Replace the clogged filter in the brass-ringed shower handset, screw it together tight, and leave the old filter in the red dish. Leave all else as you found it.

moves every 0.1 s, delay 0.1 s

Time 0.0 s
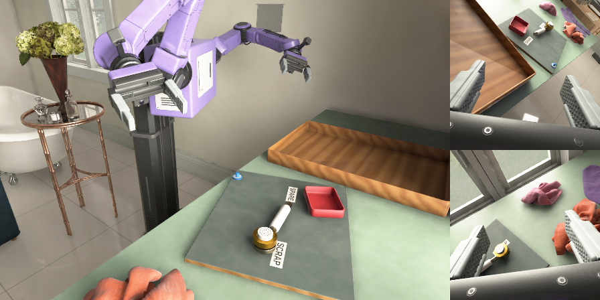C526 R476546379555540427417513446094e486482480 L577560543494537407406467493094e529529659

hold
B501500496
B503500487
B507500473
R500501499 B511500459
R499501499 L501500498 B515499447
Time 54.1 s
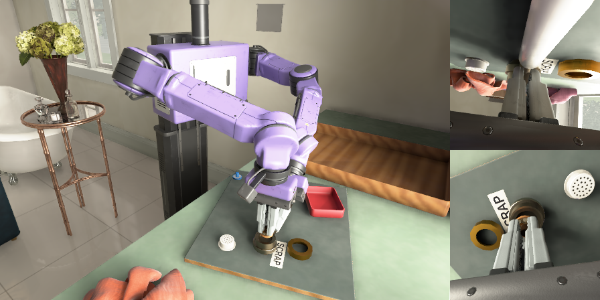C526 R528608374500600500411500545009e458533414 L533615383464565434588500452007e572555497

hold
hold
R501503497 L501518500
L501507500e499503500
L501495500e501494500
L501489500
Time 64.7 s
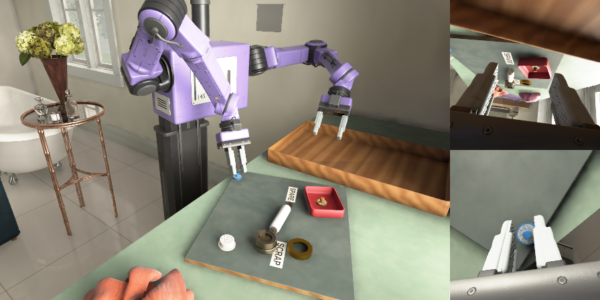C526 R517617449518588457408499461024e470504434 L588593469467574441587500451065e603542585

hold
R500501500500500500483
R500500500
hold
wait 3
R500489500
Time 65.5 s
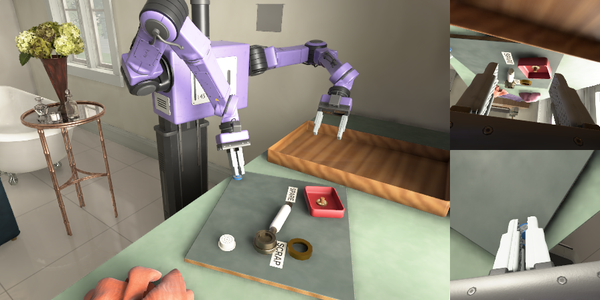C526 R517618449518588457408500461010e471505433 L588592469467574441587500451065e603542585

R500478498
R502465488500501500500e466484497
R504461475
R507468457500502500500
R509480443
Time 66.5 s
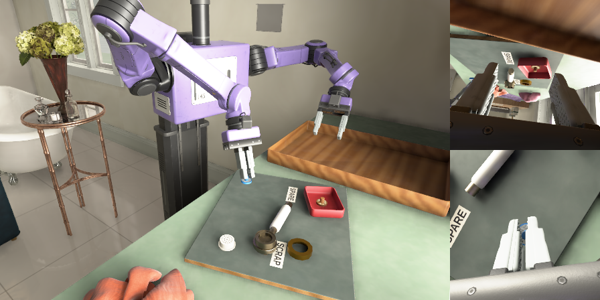C526 R522604418517589457407500463010e448505425 L588592469467574441587500451065e603542585

R511500430
R511500430
R511500430500501499500e499521488
R510502433e503522488
R510504438500502499500e507522489
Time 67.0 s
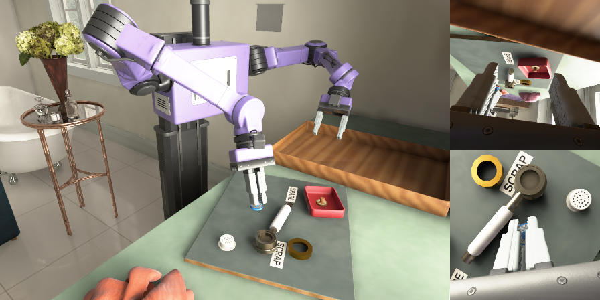C526 R526604390516589456406500465010e445513419 L588592469467574441587500451065e603542585

R508509451e510520491
R506513466
R504511482
hold
hold
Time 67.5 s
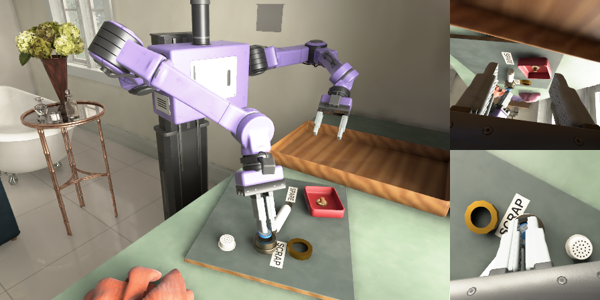C526 R529608373516589456406500466010e447521415 L588593469467574441587500451065e603542585

hold
hold
hold
R501500501
hold
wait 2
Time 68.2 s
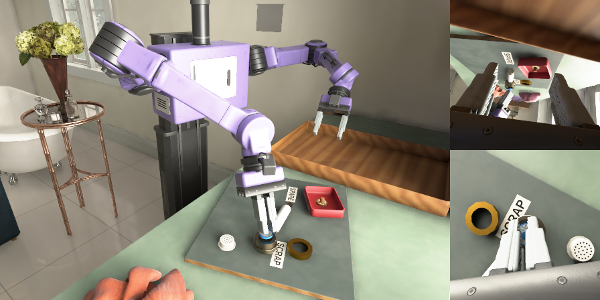C526 R529608373516588456406500466010e448521415 L588592469467574441587500451065e604542585

hold
R501502500
R501504500
R501507500500501500500
R500510500
hold
R500505500
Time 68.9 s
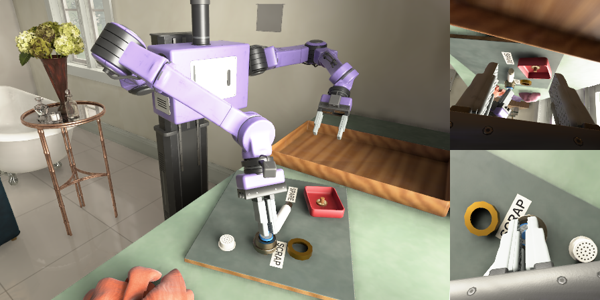C526 R529610373516588456406500467010e449522415 L588592469467574441587500451065e604542585

hold
hold
R500507500
R500512500
R500512500
hold
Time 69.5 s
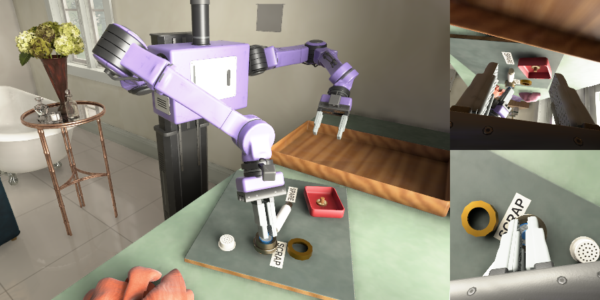C526 R529612373516588456406500467010e450522415 L588592469467574441587500451065e604542585

hold
hold
R500505500 L495501490
R500502500 L488500479
R500501500 L478500464
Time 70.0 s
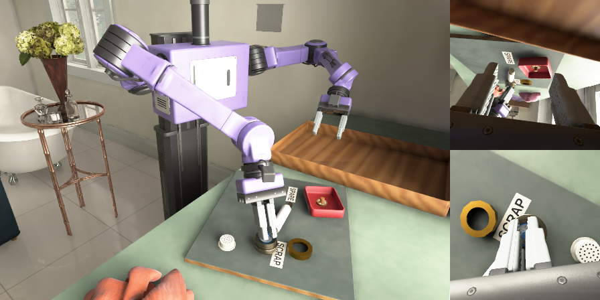C526 R529612373516588455406500467010e450522415 L587592468467574441587500451065e604542584

R500501500501500501510 L470500452
L464500445e508483440
R500499500 L462500442e504484435
R500491499 L461499441e499486433
R498482500500499500500 L460499440
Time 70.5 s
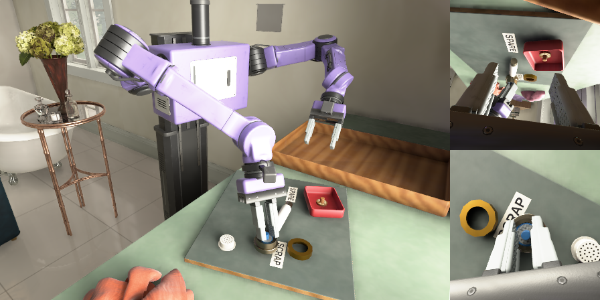C526 R529612373515589456406500467019e450522415 L575593448467574442587500451065e607536564

R492477501500496500500 L460499440
R482477503500493500500e469493500 L460499440
R467485504500491500500 L460499440
R455493505500490500500 L460499440e474498436
R452506506500490500500 L460500440e470502438
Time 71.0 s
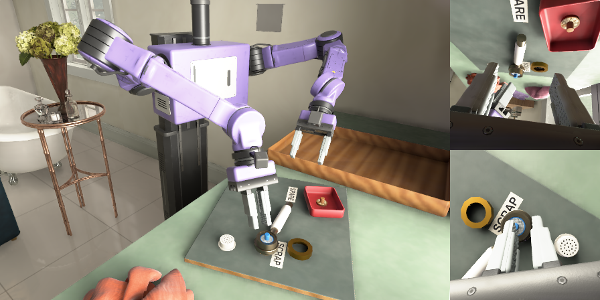C526 R523604374518588457408499460020e442520416 L559593424467574442587501451065e602531536

R456516507500490500535 L461502441e467507441
R470523506500490500500 L465513447e467513447
R483524504500490500500 L471523455e470520455
R493517501 L481531470
R498509501 L490530482
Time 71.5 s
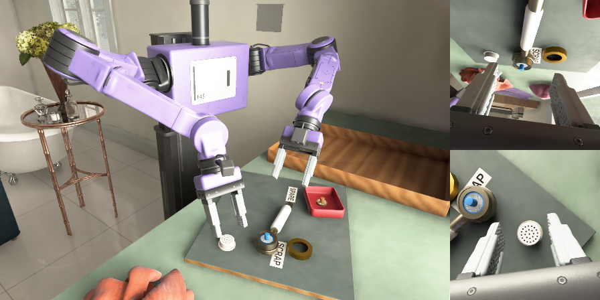C526 R509611376525588460415500447055e423524416 L544597402467575442587501451065e589534513

L497521493
L500511498
L500503500
R500500500
hold
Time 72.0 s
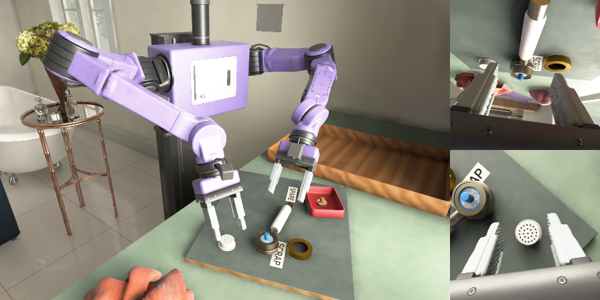C526 R509612376525588460416500446055e422525415 L542604399467574441587500451065e586539508

hold
hold
R500507500500499500492
R500515500
R500520500
R500518500
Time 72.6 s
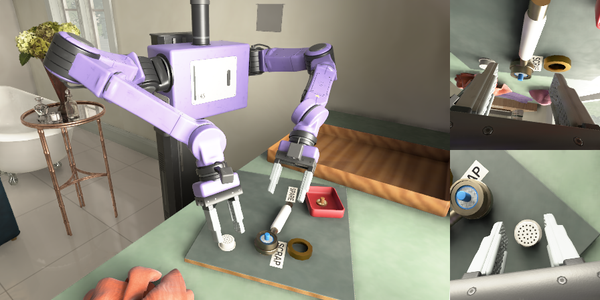C526 R509615376525588460416500445047e423526415 L542604399467574441587500451065e586539508

R500512501
hold
hold
R500500500500500500481
hold
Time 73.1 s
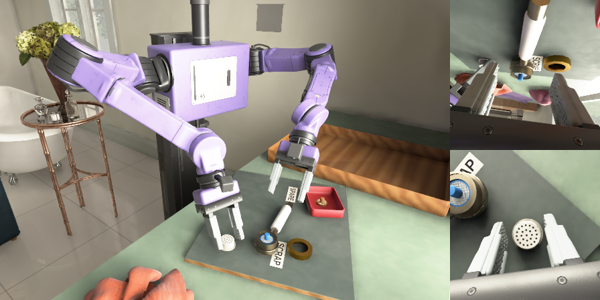C526 R509619376526588461416500445047e425527414 L543604399467574441587500451065e586539508

hold
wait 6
R499499499
hold
hold
R500500500
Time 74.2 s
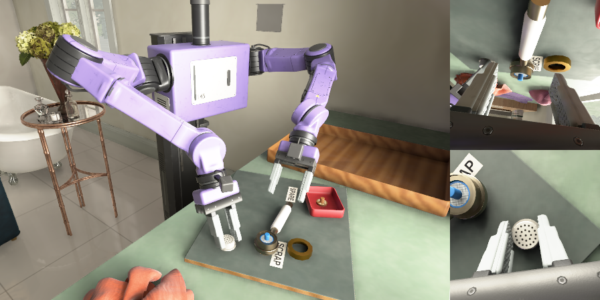C526 R509619376525588461416500445032e425527414 L543604399467574441587500451065e586539508

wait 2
R500488501500501500500
R503476500500503500500e495491504
R513463498501506500500e507485504
R527459496501510500500e524481503
R543468493500512500500e547481501
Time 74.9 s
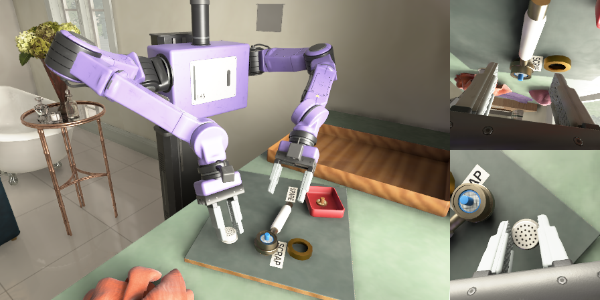C526 R510612375524588460414500449032e424525415 L542604399467574441587500451065e586539508

R554482492500513500500e561487500
R550498494499512500500e561495500
R540506496499511500500e550502500
R522508498e531503501
R510505499500504499500
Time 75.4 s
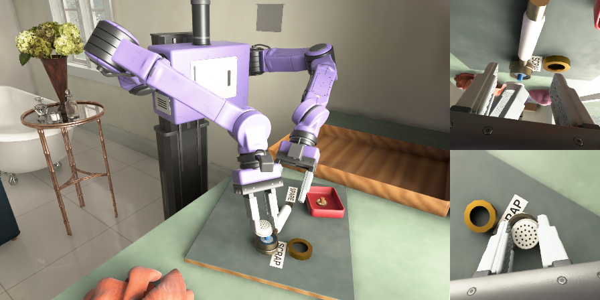C526 R529607373516588456407499464032e445520415 L543604399467574441587500451065e586539508

hold
R500500500
hold
hold
R499504500
R499508500
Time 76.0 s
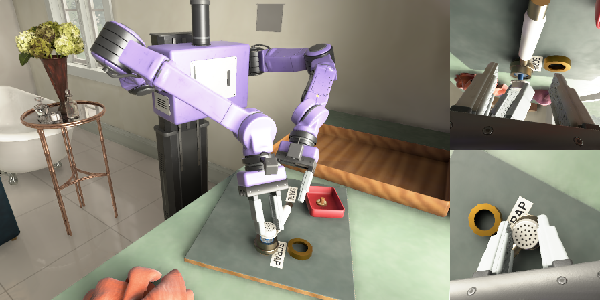C526 R530607373516588456406500466032e449521416 L543604399467574441587500451065e586539508

R499511500
R500511500
R500508500
R500504500
hold
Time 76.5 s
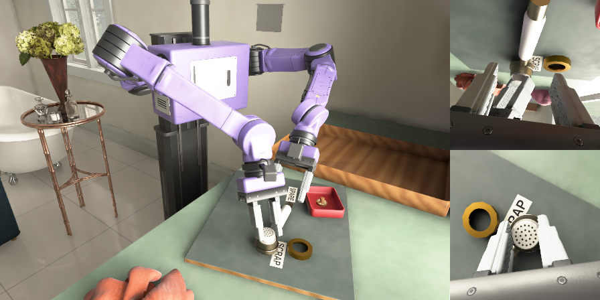C526 R530611373516588456406500466032e450522415 L543604399467574441587500451065e586539508

hold
R500500500500500501513 L496509494500499500474
R500499500 L493518488
R500492500500499501500 L492531485
R501484500501498501500 L494537488500499500500
R505480500504494504500 L497535493
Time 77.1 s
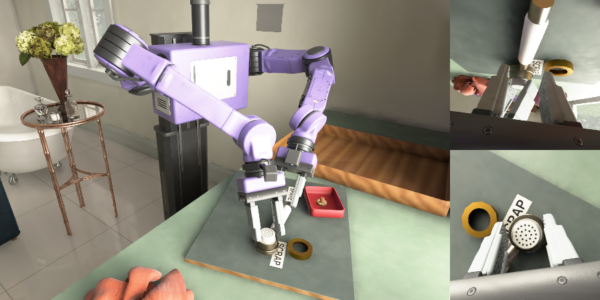C526 R530611373515589456406499466045e450522415 L541608396467574441588500452039e583542505

R511482501507489508500 L499527498
R518489501509486511500 L500515500
R523494500511484511531
R526498499511483510500
R526501499512483509500 L500501500500499500476
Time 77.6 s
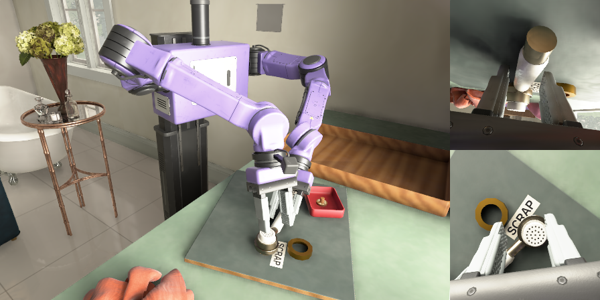C526 R534605373511593466412494453063e454523416 L540619395468574441588500452039e581548502

R525504500512482509500 L500500500
R524508501512482508500
R521514501512482508500
R517519501512482507500
R511522502512482506500
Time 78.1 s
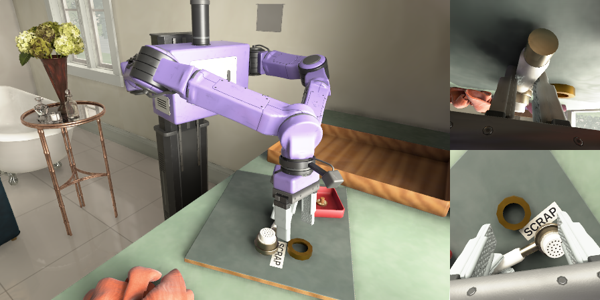C526 R544607372505599485428493431076e468534417 L540619395468574441588500453023e580548502

R506522502511483505500
R502516502508488503500
R501509501
hold
hold
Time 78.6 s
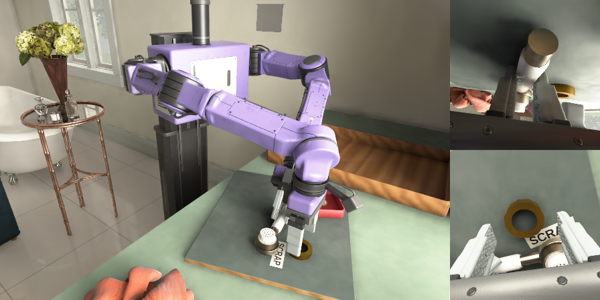C526 R547614373500600500444500417076e480546422 L540619395468574441588500453023e580548502

hold
R500507500500501500492
R500514500
R500519500
R500518500
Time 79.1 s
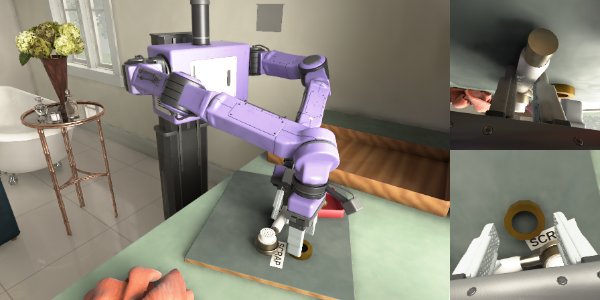C526 R547616373500600500443500418068e481547422 L540619395468574441588500453023e580548502

R500512500
R500506500
hold
R500501501500500500477
hold
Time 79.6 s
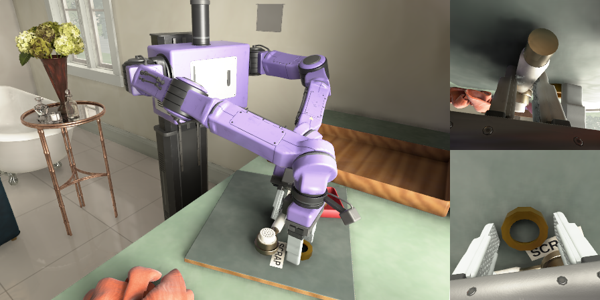C526 R548621373500600500443500418068e482550423 L540619395468574441588500453023e580548502

R500500500
hold
hold
hold
R500491500500495500490
R499482500500490500500
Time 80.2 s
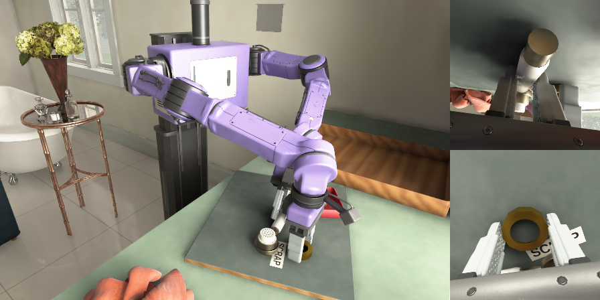C526 R548621373500600500443500418053e482550423 L540619395468574441588500453023e580548502

R496470500500484500500
R491465501500480500500
R482466502500478500500e468475483
R473473503500477500500
R465483503501476500500
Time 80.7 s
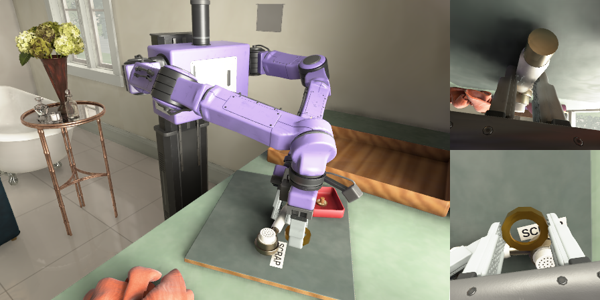C526 R544610373500600499465499406053e476543420 L540619395468574441588500453023e580548502

R461492503501476500500
R464500503501476500500e458496485
R471504503501477500500e463512487
R482504502500484500500e475516491
Re487513495
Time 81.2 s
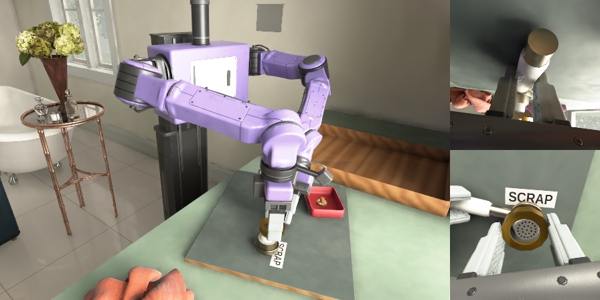C526 R531608375500600500498500400053e458538412 L540619395468574441588500453023e580548502

hold
hold
hold
R500504500
R499508500e501510498
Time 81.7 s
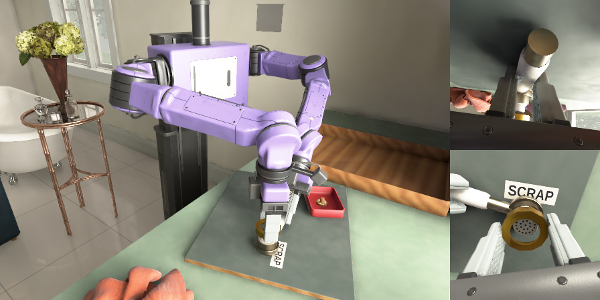C526 R529608375500600500502500400053e454542411 L540619395468574441588500453023e580548502

R499511500
R500510500
R500509500500499500500
R500508500e500507500
R500506500e500506500
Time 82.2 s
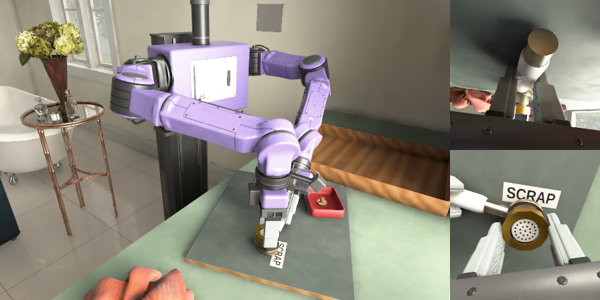C526 R529612374500600500502500400053e454545411 L540619395468574441588500453023e580548502

Re500504500
hold
hold
hold
hold
R500501500
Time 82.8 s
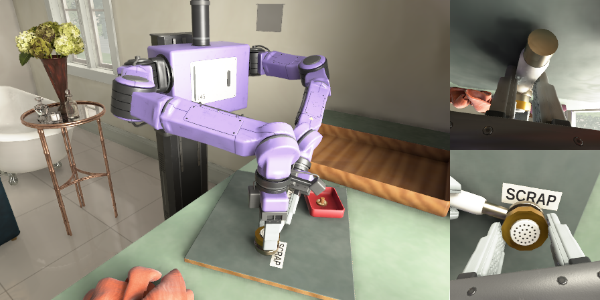C526 R529613374500600500503500400053e454546411 L540619395468574441588500453023e581548502

R500502500500504500500
R500503500500523500500e501500500
R500501500500546500500
R500501500500563500500
R500501500500570501500e503490502
R500501500500572501500
